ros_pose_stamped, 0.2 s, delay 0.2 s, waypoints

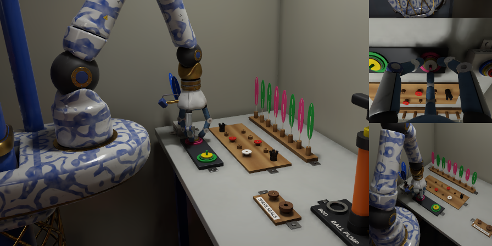R 392 86 37, 0 -1 -100, 61 80 -1, 32, tips 0 -24 147, 21 12 147, -20 12 146. Base. Camera -19 -911 475, 34 88 -35, 92 -38 -6
pose: {position: {x: 0.3916, y: 0.0861, z: 0.0368}, orientation: {x: -0.320, y: -0.947, z: 0.004, w: 0.001}}
gripper: {position: 0.0317}
thumb: {thumb_x: 0.0000, thumb_y: -0.0238, thumb_z: 0.1466}
index: {index_x: 0.0208, index_y: 0.0121, index_z: 0.1467}
middle: {middle_x: -0.0205, middle_y: 0.0117, middle_z: 0.1462}
base: {forward: 0.0000, left: 0.0000, turn_left: 0.000}

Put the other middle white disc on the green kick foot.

pose: {position: {x: 0.3990, y: 0.0777, z: 0.0568}, orientation: {x: -0.314, y: -0.949, z: 0.004, w: -0.003}}
gripper: {position: 0.0325}
thumb: {thumb_x: 0.0000, thumb_y: -0.0235, thumb_z: 0.1466}
index: {index_x: 0.0211, index_y: 0.0125, index_z: 0.1467}
middle: {middle_x: -0.0206, middle_y: 0.0118, middle_z: 0.1462}
base: {forward: -0.0007, left: -0.0005, turn_left: 0.000}
